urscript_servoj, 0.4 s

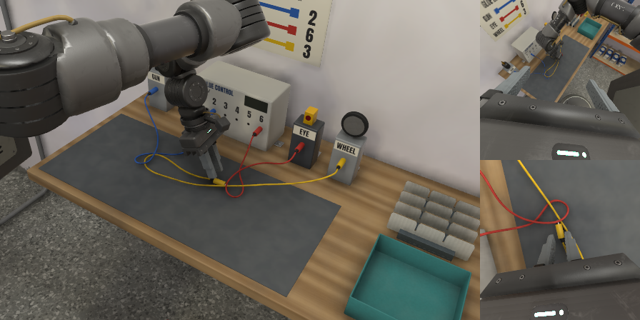R joints 90 23 -128 93 -73 -8 76, 498 -325 892, -3 -38 -93, -100 7 0, 20. L joints 124 27 -62 143 -64 7 -28, 332 3 1368, 30 -69 -66, -95 -30 -12, 110. Torso joints 838. Base. Camera -284 -674 1618, 73 27 -63, 39 -92 6
servoj([1.5632, 0.3950, -2.2338, 1.6207, -1.2791, -0.1401, 1.3188]) # right
rq_move(210) # right
servoj([2.1692, 0.4736, -1.0851, 2.4953, -1.1224, 0.1298, -0.4847]) # left
rq_move(0) # left
set_torso([0.838])
set_base([0.000, 0.000, 0.0000])

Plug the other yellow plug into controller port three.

servoj([1.5216, 0.4045, -2.2508, 1.5803, -1.2399, -0.1743, 1.2678]) # right
servoj([2.1695, 0.4736, -1.0849, 2.4960, -1.1222, 0.1298, -0.4839]) # left
set_base([0.000, 0.000, -0.0002])
